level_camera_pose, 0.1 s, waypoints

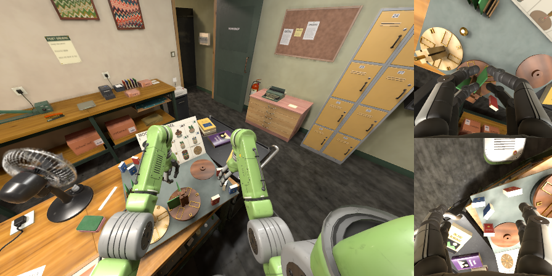R 137 593 396, 0 100 0, -97 0 -24, 126, tips 18 -74 147, 18 74 147, -18 74 147, -18 -74 147. L -180 583 396, -1 100 -4, 41 4 91, 12, tips 19 14 146, 18 -14 147, -18 -14 146, -18 14 147. Base. Head -14 40. Camera 803, 0 64 76, 100 0 0
R534648349500600500403500476126t500500500i500500500m500500500r500500500 L455646349499600496541504591012t500500500i500500500m500500500r500500500 B500500500 E500500

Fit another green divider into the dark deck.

L448646353501600500498500600012i500501500
